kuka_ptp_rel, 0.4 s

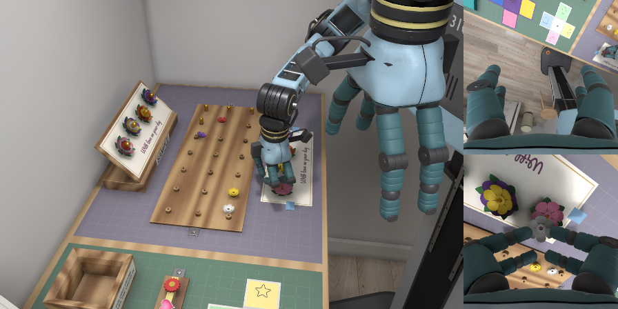R joints 0 50 -39 125 -145 88 133, 300 -208 28, 1 0 -100, -14 99 0, 20, tips 19 -18 109, 19 19 109, -19 13 107, -19 -13 107. L joints 140 63 -105 124 -54 103 -28, 329 220 440, 0 0 -100, 0 -100 0, 112, tips 19 66 131, 19 -66 131, -19 -66 131, -19 66 131. Torso joints 786. Base. Camera 534 523 715, -15 -77 -62, -98 20 -2

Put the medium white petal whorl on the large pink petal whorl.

R: PTP_REL {A1 -0.12, A2 -0.32, A3 -0.36, A4 0.12, A5 -0.52, A6 0.12, A7 0.31}
R: GRIP(5.3)
